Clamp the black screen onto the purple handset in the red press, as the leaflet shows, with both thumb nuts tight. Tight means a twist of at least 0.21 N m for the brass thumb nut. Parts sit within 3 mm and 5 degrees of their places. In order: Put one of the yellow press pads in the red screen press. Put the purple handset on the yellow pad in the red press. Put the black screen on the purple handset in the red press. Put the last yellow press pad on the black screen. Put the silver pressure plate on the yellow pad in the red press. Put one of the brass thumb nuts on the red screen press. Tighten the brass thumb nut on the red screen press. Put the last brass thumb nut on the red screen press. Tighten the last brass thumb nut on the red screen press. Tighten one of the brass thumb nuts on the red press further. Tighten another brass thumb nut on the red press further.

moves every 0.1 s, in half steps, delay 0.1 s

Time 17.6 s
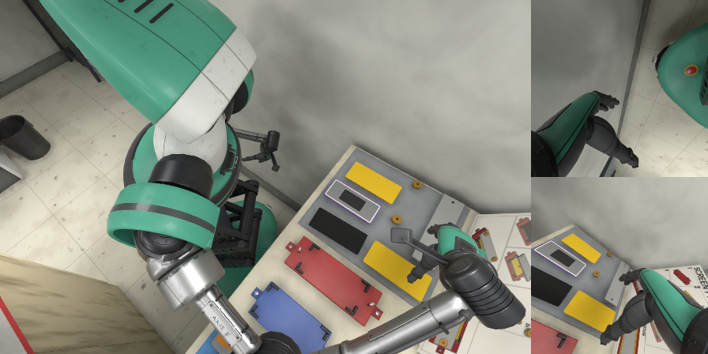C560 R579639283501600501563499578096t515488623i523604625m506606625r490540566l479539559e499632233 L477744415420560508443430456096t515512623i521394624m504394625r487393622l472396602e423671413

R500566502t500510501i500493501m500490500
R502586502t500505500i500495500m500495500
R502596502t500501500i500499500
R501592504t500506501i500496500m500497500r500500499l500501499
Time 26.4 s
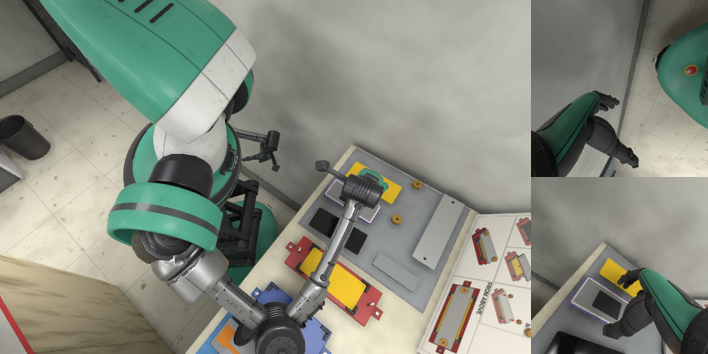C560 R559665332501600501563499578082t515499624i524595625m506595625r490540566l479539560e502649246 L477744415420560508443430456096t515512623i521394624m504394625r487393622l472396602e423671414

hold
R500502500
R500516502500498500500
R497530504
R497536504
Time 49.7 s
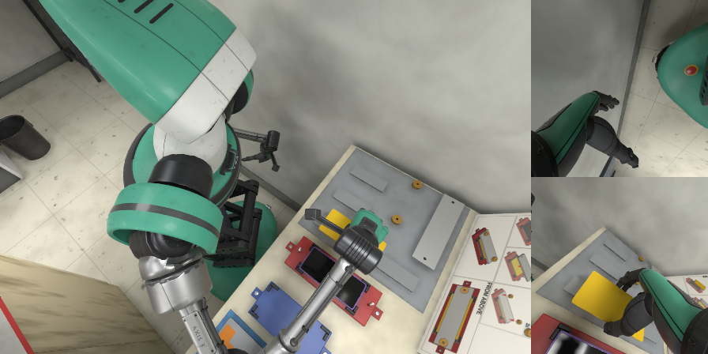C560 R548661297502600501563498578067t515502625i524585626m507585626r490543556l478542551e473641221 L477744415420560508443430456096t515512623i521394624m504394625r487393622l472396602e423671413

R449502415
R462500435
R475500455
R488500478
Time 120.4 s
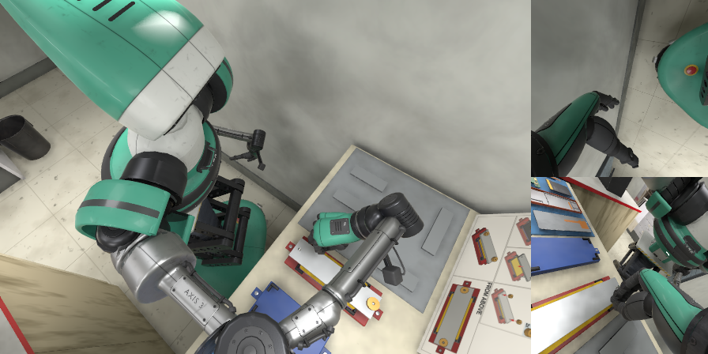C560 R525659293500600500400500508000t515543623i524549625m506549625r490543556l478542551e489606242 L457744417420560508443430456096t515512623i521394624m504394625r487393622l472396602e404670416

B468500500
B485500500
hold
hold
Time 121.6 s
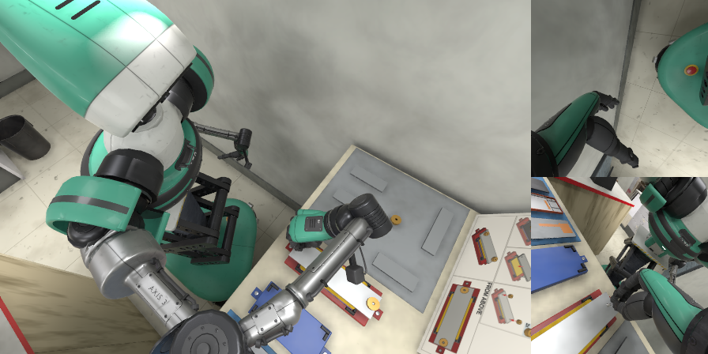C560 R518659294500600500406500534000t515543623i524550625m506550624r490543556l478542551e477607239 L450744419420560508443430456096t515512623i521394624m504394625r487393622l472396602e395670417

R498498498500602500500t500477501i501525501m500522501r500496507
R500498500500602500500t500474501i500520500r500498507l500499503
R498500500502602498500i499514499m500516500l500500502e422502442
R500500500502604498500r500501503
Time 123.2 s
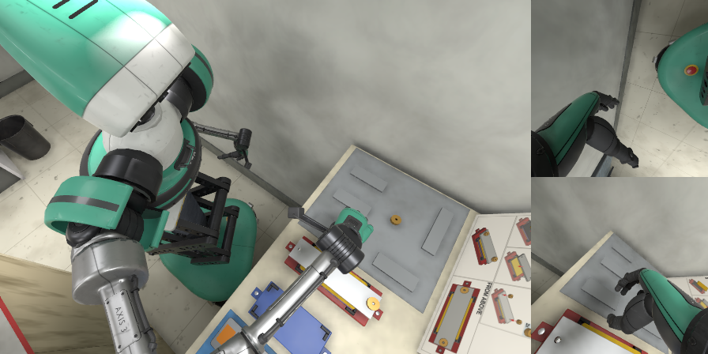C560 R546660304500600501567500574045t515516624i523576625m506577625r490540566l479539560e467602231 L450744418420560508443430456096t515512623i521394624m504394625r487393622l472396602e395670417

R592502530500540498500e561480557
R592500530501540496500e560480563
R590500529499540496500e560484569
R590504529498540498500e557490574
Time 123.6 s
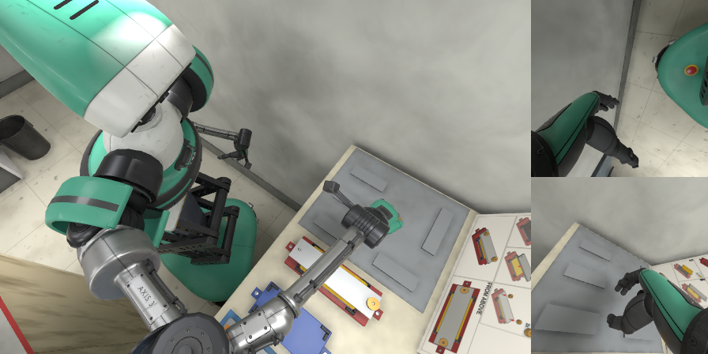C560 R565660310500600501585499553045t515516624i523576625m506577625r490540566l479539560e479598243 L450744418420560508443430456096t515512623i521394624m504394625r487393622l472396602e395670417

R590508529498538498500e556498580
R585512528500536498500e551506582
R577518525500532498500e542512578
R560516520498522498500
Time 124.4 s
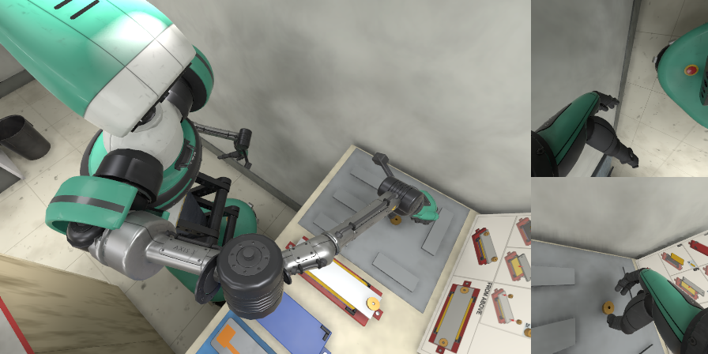C560 R588665318501600500597499525045t515516624i523576625m506577625r490540566l479539560e493602266 L450744418420560508443430456096t515512623i521394624m504394625r487393622l472396602e395670417

hold
hold
R498514500
R496528499
R496536499
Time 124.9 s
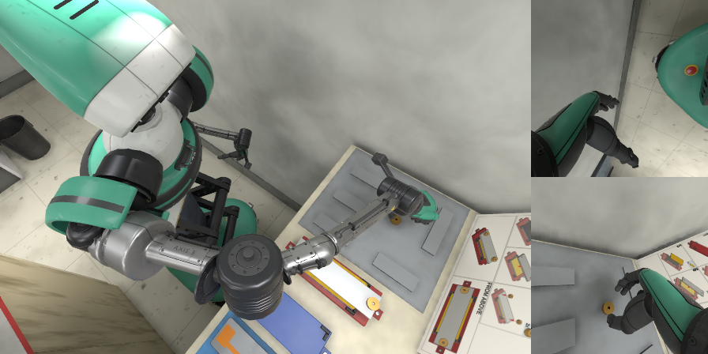C560 R588667318501600500597499525045t515516624i523576625m506577625r490540566l479539560e493603266 L450744418420560508443430456096t515512623i521394624m504394625r487393622l472396602e395670417

R496534499
R498528500
R498520500
hold
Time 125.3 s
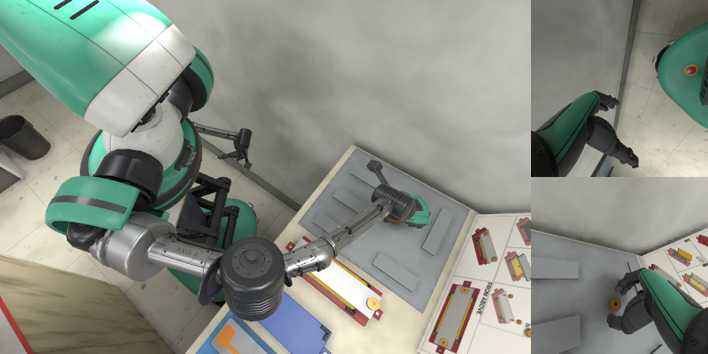C560 R587673318501600500597499525045t515516624i523576625m506577625r490540566l479539560e493606266 L450744418420560508443430456096t515512623i521394624m504394625r487393622l472396602e395670417

R500502502
hold
hold
hold
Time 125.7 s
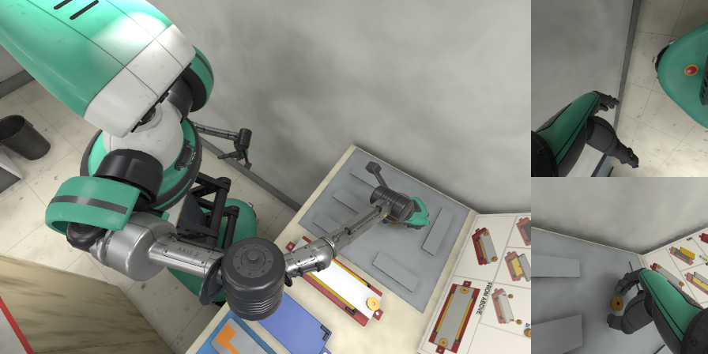C560 R587674318501600500597499525045t515516624i523576625m506577625r490540566l479539560e493606266 L450744418420560508443430456096t515512623i521394624m504394625r487393622l472396602e395670417

hold
Rt500505500i500495500m500495500
R500500500
Ri500495500m500495500
Rt500504500i500495500m500495500
Ri500495500m500495500
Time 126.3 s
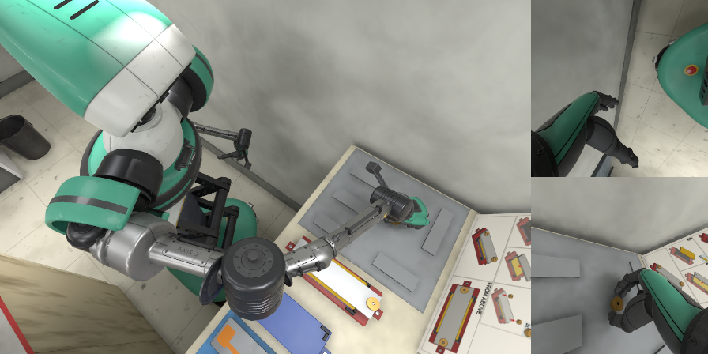C560 R587674318501600500597499525034t515521624i523570625m506571625r490540566l479539560e493606266 L450744418420560508443430456096t515512623i521394624m504394625r487393622l472396602e395670417

Rt500503500i500495500m500495500
Rt500504500i500495500m500495500
Ri500495500m500495500
Rt499504500i500495500m500495500
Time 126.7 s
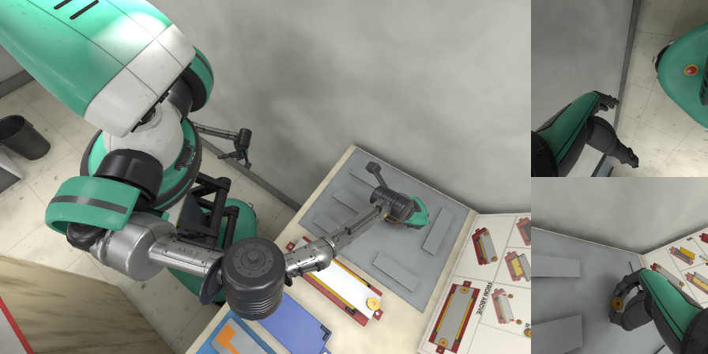C560 R587674318501600500597499525024t516525624i524564625m506565625r490540566l479539560e493606266 L450744418420560508443430456096t515512623i521394624m504394625r487393622l472396602e395670417

Rt499501500i500495500m500500499
Rt500499500i500495500m500501500
Rt500504499i500498499m500497499
Rt501511497i499497498m500493498r500501498l500500498
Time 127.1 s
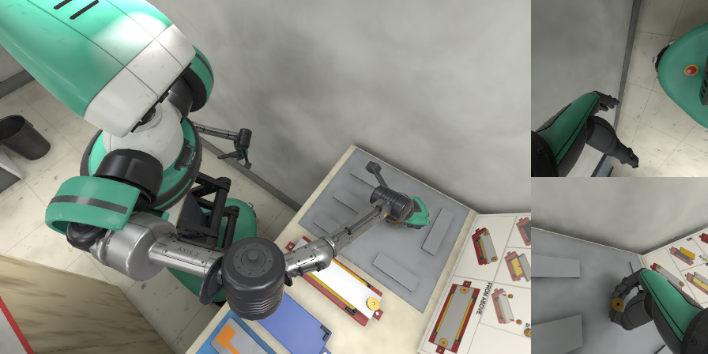C560 R587674318501600500597499525022t515525624i524560626m506565625r490540566l479539560e493606266 L450744418420560508443430456096t515512623i521394624m504394625r487393622l472396602e395670417

Rt501512497r500500497
Rt501513497i499496499m499494498r500500497l501500497
R500496500i499495499r500500497
R500494500m500493498r500500497l501501497
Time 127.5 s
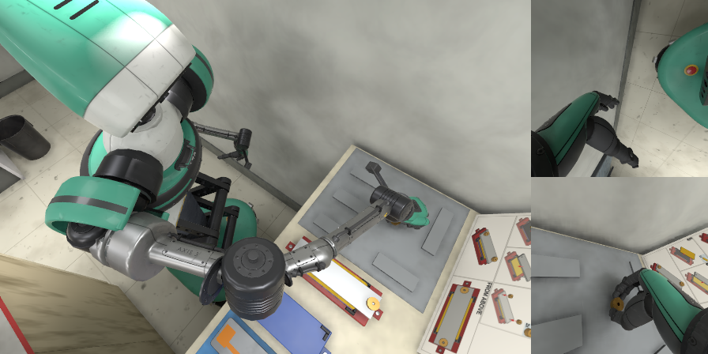C560 R587674318501600500597499525019t516528624i523560625m506564625r490540563l479539557e493606266 L450744418420560508443430456096t515512623i521394624m504394625r487393622l472396602e395670417

R500490500r500500497
R498486500
R498480500r500500497l500500498
R500480500
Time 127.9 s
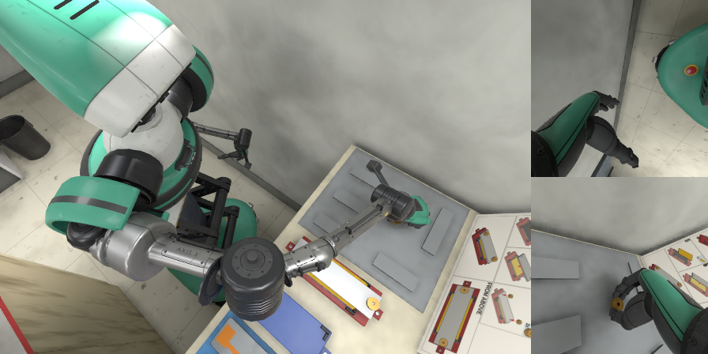C560 R587671318501600500597499525019t516528624i523560625m507564626r490540560l479540554e493605266 L450744418420560508443430456096t515512623i521394624m504394625r487393622l472396602e395670417

R500486500
Rr500501498l500501498
hold
hold
R500492500t500511497r499501499l500501499
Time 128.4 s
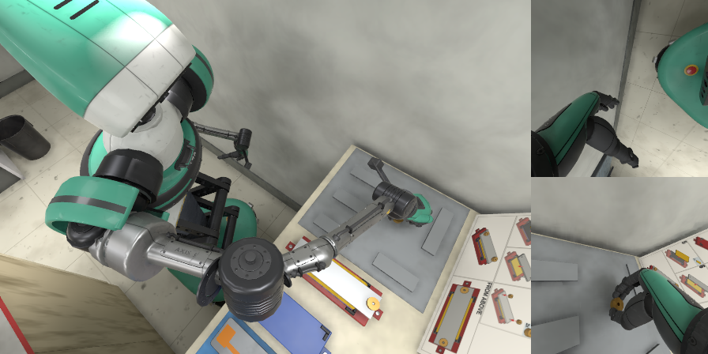C560 R587670318501600500597499525019t516528624i523560625m507564626r491541557l479541551e493604266 L450744418420560508443430456096t515512623i521394624m504394625r487393622l472396602e395670417

R498482500
R494464497e493476493
R485452495m499492496r500502499
R456452487500498500500t500512497
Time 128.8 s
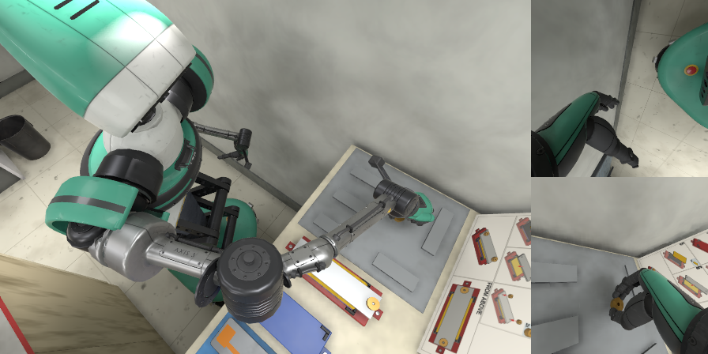C560 R586665317502600500597498525019t516528624i523560625m507564626r490541556l478542551e492600264 L450744418420560508443430456096t515512623i521394624m504394625r487393622l472396602e395670417

R427464478500492500500
R415480472500480500500t500513497m500492497e450470421
R415494472500470502500t500515496i499494498m500491497
R419500474500464502500t500517496
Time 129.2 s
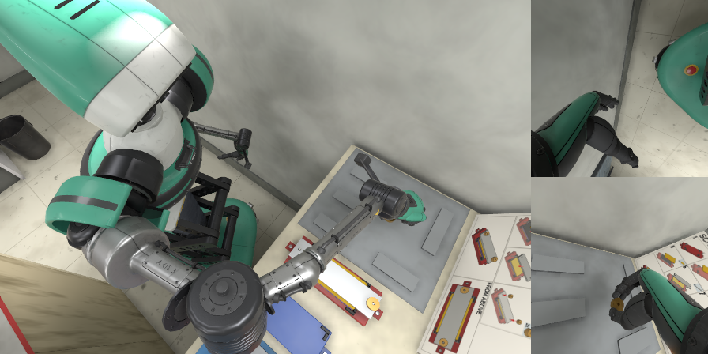C560 R572659313502600500594498534019t516527624i523559625m506563625r490543556l478542551e482594249 L450744418420560508443430456096t515512623i521394624m504394625r487393622l472396602e395670417

R421500477500462502500m500490496
R421500477500460502500t500516496
R419502474500460502500
R419502474500460502500e448516449
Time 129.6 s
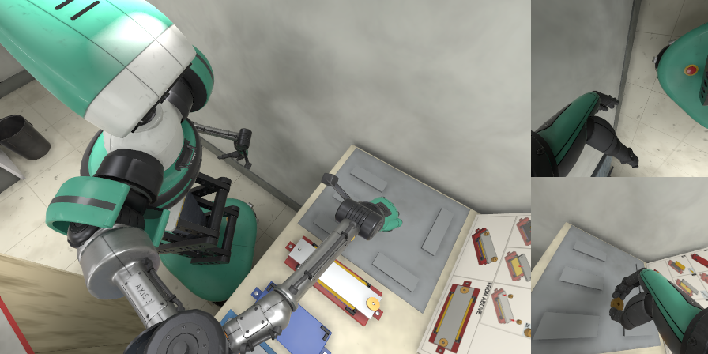C560 R556659308502600500582498558019t515528624i523559625m507564626r490543556l478542551e472598236 L450744418420560508443430456096t515512623i521394624m504394625r487393622l472396602e395670417

R419502474499460504500e445516452
R421500475499462504500e448516459
R421500475500462502500
R421500475500460502500
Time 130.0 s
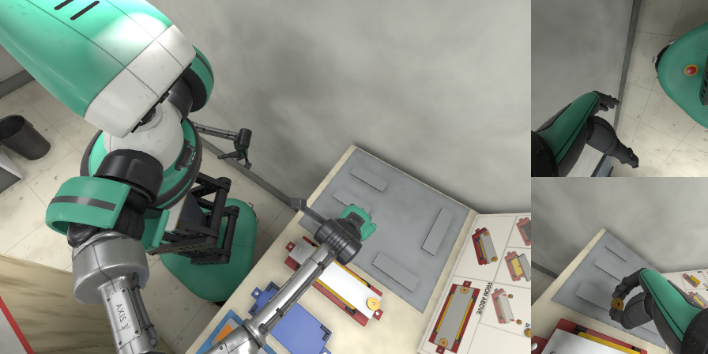C560 R540659302501600500564499577019t515528624i523559625m507564626r490543556l478542551e460601227 L450744418420560508443430456096t515512623i521394624m504394625r487393622l472396602e395671417

R421500477502460502500
R425502477502462502500
R429506478500466502500
R444506483500474502500
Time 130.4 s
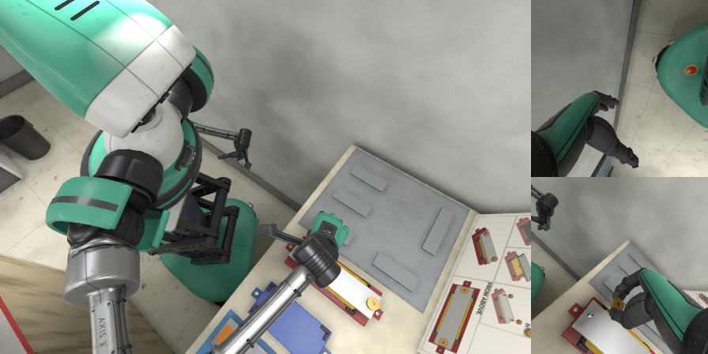C560 R524659298501600501541499591019t515528624i523559625m507564626r490543556l478542551e450606221 L450744418420560508443430456096t515512623i521394624m504394625r487393622l472396602e395670417

R460506487500476502500
R479502492500450502500e517498507
R493500495500420502500e551492521
R500500498500402502500
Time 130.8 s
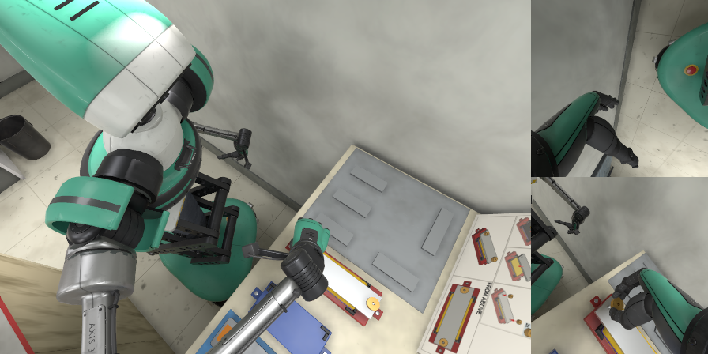C560 R517660295501600500513500599019t515528624i523559625m507564626r490543556l478542551e451606222 L450744418420560508443430456096t515512623i521394624m504394625r487393622l472396602e395670417

R500500500500398502500
R500500500500396502500
R500500498500396500500e580494554
R502500498500398500500
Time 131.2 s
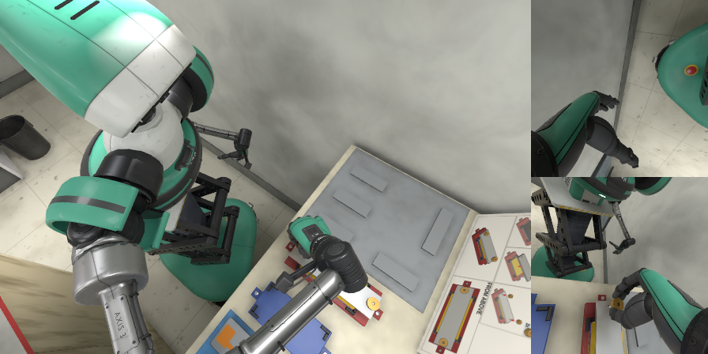C560 R517660295500600500445500584019t515528624i523559625m507564626r490543556l478542551e467606230 L450744418420560508443430456096t515512623i521394624m504394625r487393622l472396602e395670417

R502498498500398500500
R502500498498398502500e561496559
R502500500498404502500
R502498500498438502500
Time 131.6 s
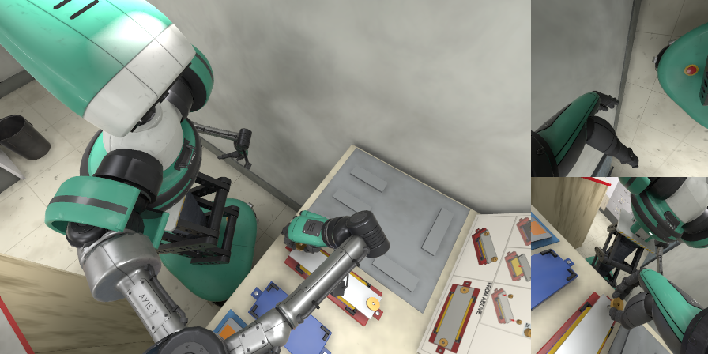C560 R517660294500600501404500527019t515528624i523559625m507564626r490543556l478542551e479605241 L450744418420560508443430456096t515512623i521394624m504394625r487393622l472396602e395670417

hold
R500500500500494500500
hold
R500500500498500500500
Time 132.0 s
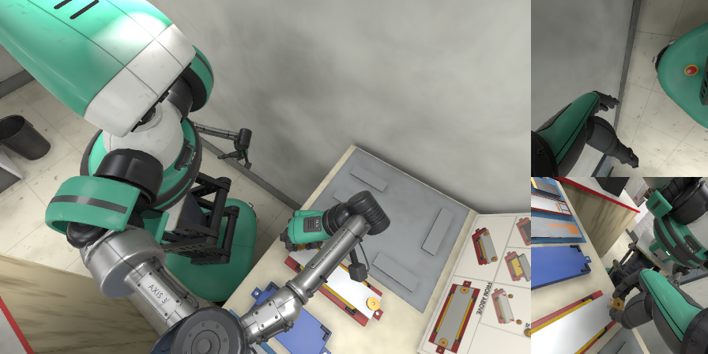C560 R517660294500600501400499508019t515528624i523559625m507564626r490543556l478542551e480606243 L450744418420560508443430456096t515512623i521394624m504394625r487393622l472396602e395670417

hold
hold
R498508498
R499516496
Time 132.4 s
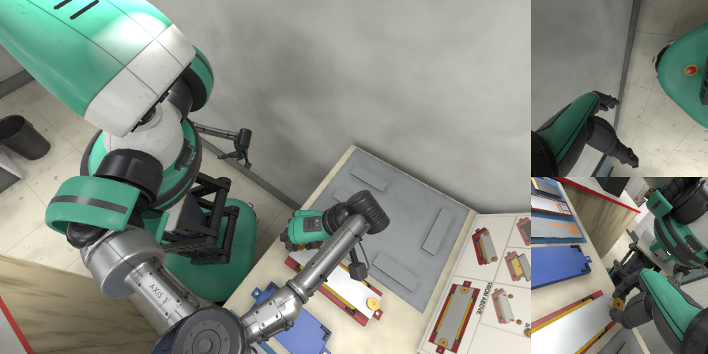C560 R517660294500600500400500508019t515528624i523559625m507564626r490543556l478542551e480606243 L450744418420560508443430456096t515512623i521394624m504394625r487393622l472396602e395670417

R501518496
R500514500
R500508502
hold
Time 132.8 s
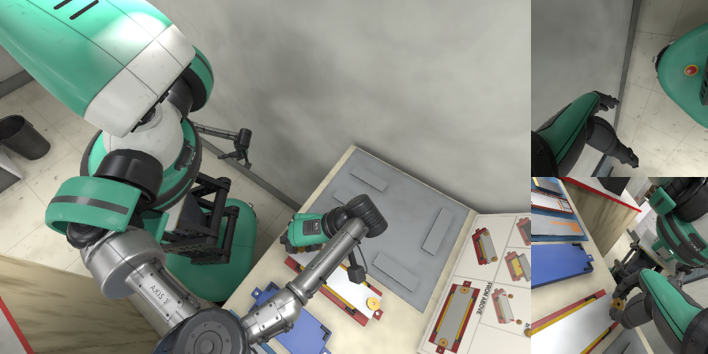C560 R517664294500600499400500508019t515528624i523559625m507564626r490543556l478542551e480607243 L450744418420560508443430456096t515512623i521394624m504394625r487393622l472396602e395670417

hold
Ri500495498m499489495
hold
hold
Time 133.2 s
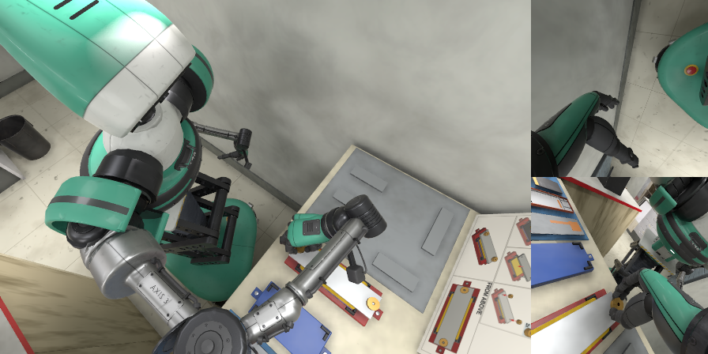C560 R517664294500600500400500508018t515528624i524559625m506564625r490543556l478542551e480607243 L450744418420560508443430456096t515512623i521394624m504394625r487393622l472396602e395670417

R498498502
hold
Rt499516495i499497499
hold
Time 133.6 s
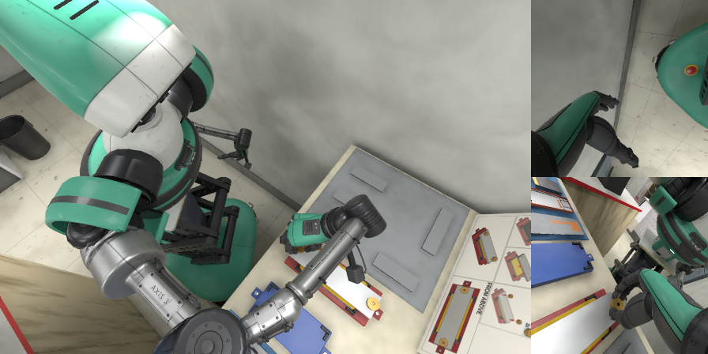C560 R517664294500600500400500508018t516528624i524558625m506563625r490543556l478542551e480607243 L450744418420560508443430456096t515512623i521394624m504394625r487393622l472396602e395670417

hold
R500502500
R500504500e500498500
R498506502e500496500
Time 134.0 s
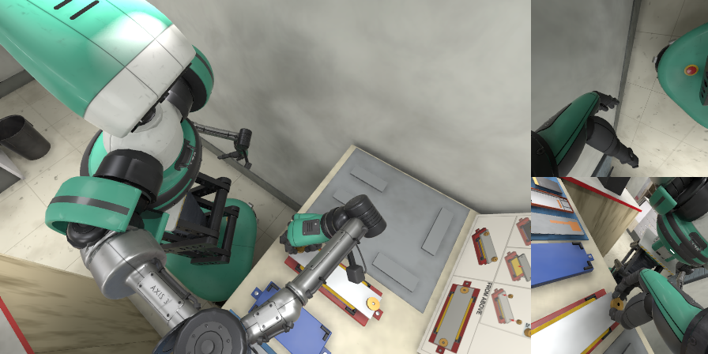C560 R517664294500600500400500508018t516528624i524559625m506564625r490543556l478542551e480607243 L450744418420560508443430456096t515512623i521394624m504394625r487393622l472396602e395670417

R498506502
hold
hold
R501502506502516500500
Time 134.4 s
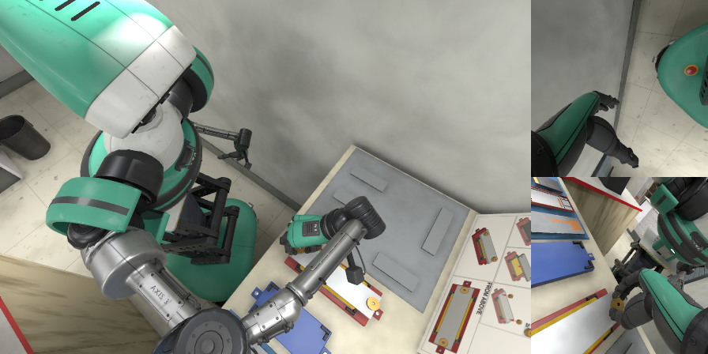C560 R517665293500600500400500508019t516527624i524559625m506563625r490543556l478542551e480607243 L450744418420560508443430456096t515512623i521394624m504394625r487393622l472396602e395670417

R503502507502536500500t498515496i499498500m500491497
R501502506500566500500t498513497e474504471
R501502504500592500500
R501502504500606498500t497511497m499491497e440502443
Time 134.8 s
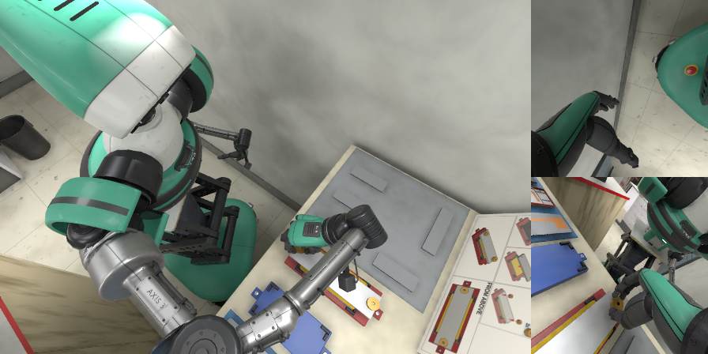C560 R517665294500600500408500540019t516528624i524560625m507564625r490543556l478542551e475608237 L450744418420560508443430456096t515512623i521394624m504394625r487393622l472396602e395670417

R502504502500610498500t497510497m499492497
R502504500500610500500t497509498i500498499
R502504500502610500500t497508498m500493497e412500445
R502504498500612498500t497509498
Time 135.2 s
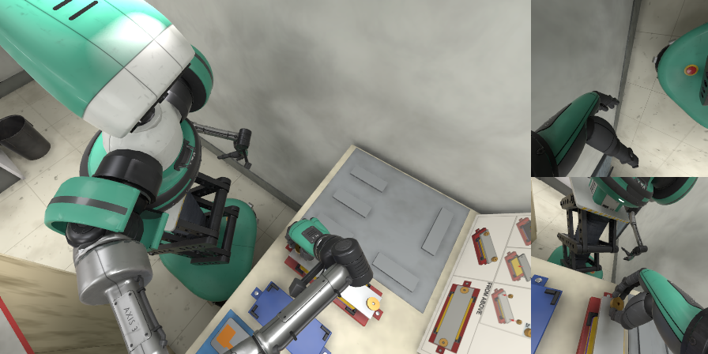C560 R517665294499600500461500592019t516528624i524560625m506564625r490543556l478542551e460608226 L450744418420560508443430456096t515512623i521394624m504394625r487393622l472396602e395670417

R502502498500612498500t498510497m499492497
R502502498500608498500t499511497i499497499m499491497
R503504496500602498500t500512497m499490496
R503504496500598498500t500513497i499496499m500489496e450494486
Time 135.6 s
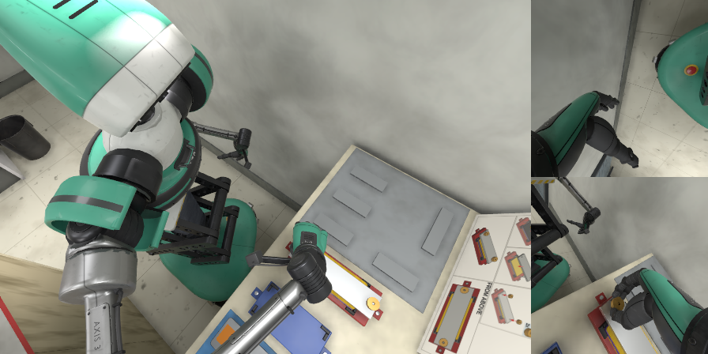C560 R517665295500600499535501594019t514528624i524560625m506565625r490543556l478542551e444609219 L450744419420560508443430456096t515512623i521394624m504394625r487393622l472396602e395670417

R501504496500596500500i499495499m499488496
R501502496500594500500
R501504496500592500500t500511497m499489496
R499504494500594498500e525504508
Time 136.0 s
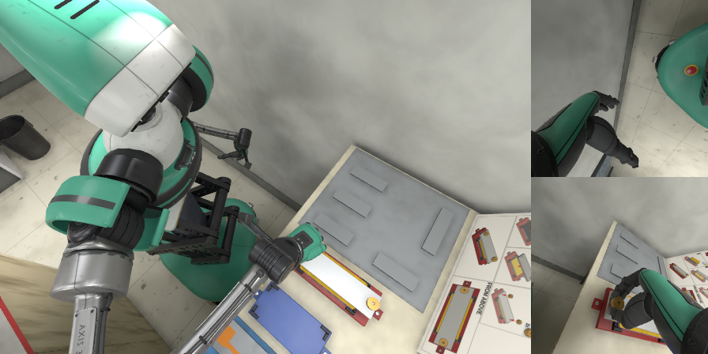C560 R517665295500600500585500553018t515530624i524561626m506566626r490543556l478542551e441607218 L450744419420560508443430456096t515512623i521394624m504394625r487393622l472396602e395670417

R499504496498600500500t500508497i499496498m500490496
R499504496498608500500t499507498
R499502496498610500500t499506498
R496502497500612500500t499510497i498493498m500486495e608476559
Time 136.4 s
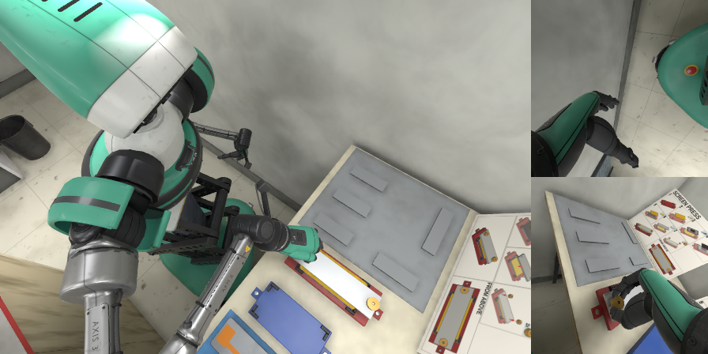C560 R517665295500600501599500485019t516530624i525562625m506566625r490543556l478542551e456605223 L450744419420560508443430456096t515512623i521394624m504394625r487393622l472396602e395671417

R494502497498612502500t499514496i498491497m500485494
R494502497498610502500t499515495i498490497m499484494e598482579
R494504499498610502500e584462583
R492502501498610502500t499515496m499485494e567436586
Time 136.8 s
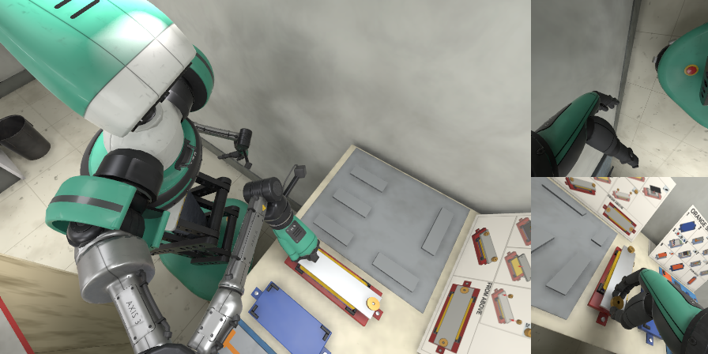C560 R518665295501600501560500420018t516530623i525561625m506565625r490543556l478542551e475600238 L450744418420560508443430456096t515512623i521394624m504394625r487393622l472396602e396670417

R492502501497610504500e548422587 Le500500500
R492502501499602504500e531426580
R493500503500568502500t497513496i497491497m499487495e516456549
Rt497512496
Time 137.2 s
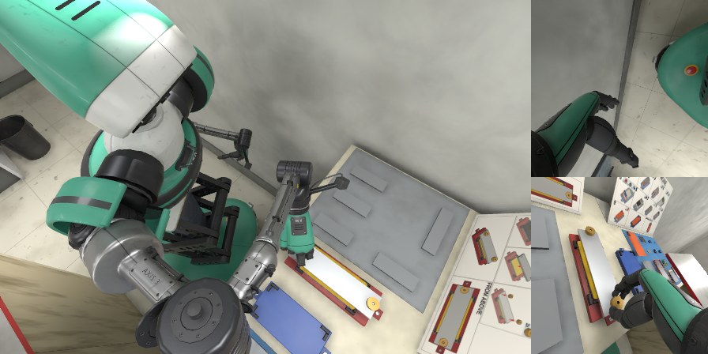C560 R518665294500600500492500400018t517530624i525561625m507565625r490543556l478542551e481587252 L450744418420560508443430456096t515512623i521394624m504394625r487393622l472396602e395670417

Rt497511497i498492498m499488496
R491502505m499487495
Rt497509498i499494499m500491497
R493502505500486500500t499503499i499498499m500497499
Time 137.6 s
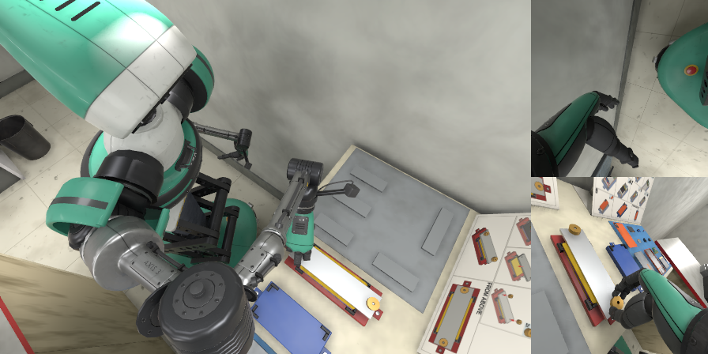C560 R518665294500600500487500401019t517530624i525562626m506565625r490543556l478542551e482587253 L450744418420560508443430456096t515512623i521394624m504394625r487393622l472396602e395670417

R493504503500466500500t500499500i499500500m500501500
R496504501502434500500t500498500i499501500e479488480
R496502501502408502500t499498500i499501500m500502500
R498500502500394500500t499498500i500501499m500502500e452486449
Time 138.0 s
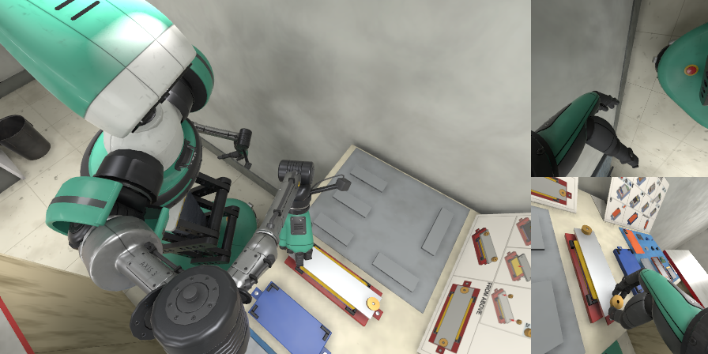C560 R518666295500600500519500402023t518528624i525565626m506567625r490543556l478542551e478585248 L450744418420560508443430456096t515512623i521394624m504394625r487393622l472396602e395671417

R500500500500390498500t499494500i500505499m500505500r500499501l500499501
R500500502500390498500t499495500i499507498m500506499r500499502
R498498502500390500500t498496500i499507499m500503499r500498506l501498505e414548407
R498498500500390500500i499503500m500501500r500499504l500499504e401572402
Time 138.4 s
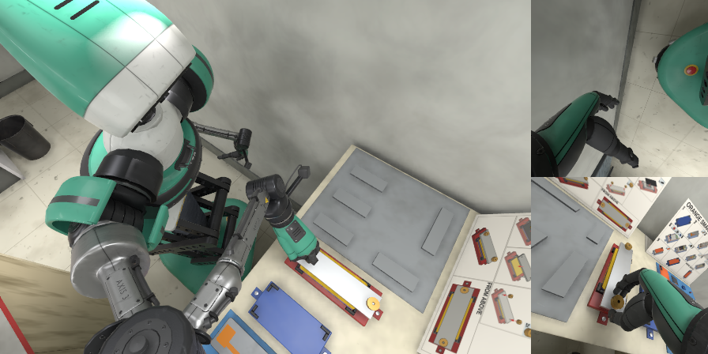C560 R517666295500600500582500442034t517523624i524571625m506572625r490542557l478541552e464588233 L450744418420560508443430456096t515512623i521394624m504394625r487393622l472396602e395670417

R499500496500390498500i500500501l501499506e392580415
R499500496500394498500r500498503l500499504
R500500498502398498500r500498503l501499503
R502498498502404498500r500499503l500500502
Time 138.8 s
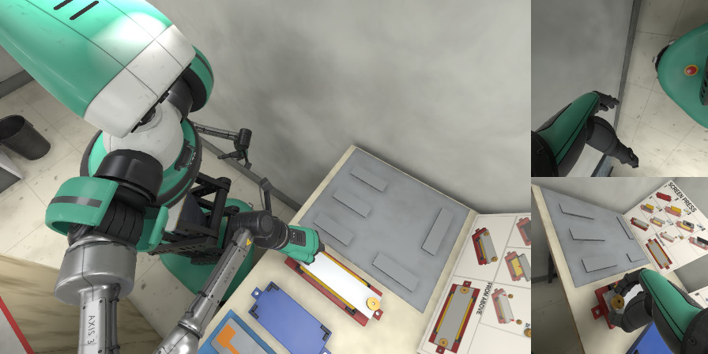C560 R517666295499600499599501514036t515522624i524573626m506573625r490540562l479539558e445600220 L450744418420560508443430456096t515512623i521394624m504394625r487393622l472396602e395670417

R502498498502412498500r500500502
R502498498502414498500
R502498498502414498500r500501501
R503498496502414498500r500501501
